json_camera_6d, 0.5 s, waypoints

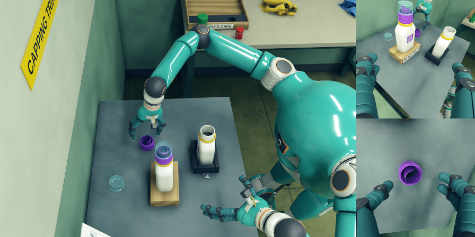R -123 55 1335, -20 68 70, -94 7 -33, 79, tips 0 -49 146, 12 48 147, -12 48 147. L 136 221 1009, -54 -22 81, 76 -53 37, 126, tips 0 75 145, 12 -74 147, -12 -74 147. Camera 1939, 1 -64 -76
{"right": {"position": [-0.123, 0.055, 1.335], "rotation": [0.273, 0.729, -0.628, -0.941, 0.065, -0.333], "gripper": 0.079, "thumb": [0.000, -0.049, 0.146], "index": [0.012, 0.048, 0.147], "middle": [-0.012, 0.048, 0.147]}, "left": {"position": [0.136, 0.221, 1.009], "rotation": [-0.349, -0.821, -0.452, 0.765, -0.528, 0.369], "gripper": 0.126, "thumb": [0.000, 0.075, 0.145], "index": [0.012, -0.074, 0.147], "middle": [-0.012, -0.074, 0.147]}}

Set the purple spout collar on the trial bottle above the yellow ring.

{"right": {"position": [-0.122, 0.074, 1.358], "rotation": [0.271, 0.731, -0.627, -0.962, 0.177, -0.209], "gripper": 0.067, "thumb": [0.000, -0.043, 0.146], "index": [0.012, 0.041, 0.147], "middle": [-0.012, 0.041, 0.147]}, "left": {"position": [0.136, 0.221, 1.009], "rotation": [-0.350, -0.821, -0.452, 0.765, -0.528, 0.368], "gripper": 0.126, "thumb": [0.000, 0.075, 0.145], "index": [0.012, -0.074, 0.147], "middle": [-0.012, -0.074, 0.147]}}
